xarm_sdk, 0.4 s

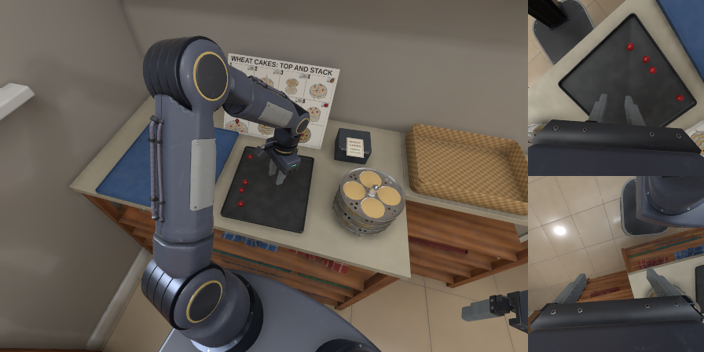R 243 -315 266, 0 0 -100, 0 100 0, 110. L 454 203 119, -13 8 -99, 53 85 0, 32. Base. Head 27 54. Camera 37 33 739, 52 27 -81, 45 -89 0
right.set_servo_cartesian([243.1, -314.7, 266.0, 179.9, -0.1, -180.0])
right.set_gripper_position(850)
left.set_servo_cartesian([454.1, 203.3, 118.8, 179.9, -9.0, 148.2])
left.set_gripper_position(248)
base.move(0.0, 0.0, 0.0)
head.move(27.0, 54.0)

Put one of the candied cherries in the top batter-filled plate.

right.set_servo_cartesian([243.4, -314.3, 266.1, 180.0, -0.1, -180.0])
left.set_servo_cartesian([430.3, 292.6, 76.8, 180.1, -9.7, 148.7])
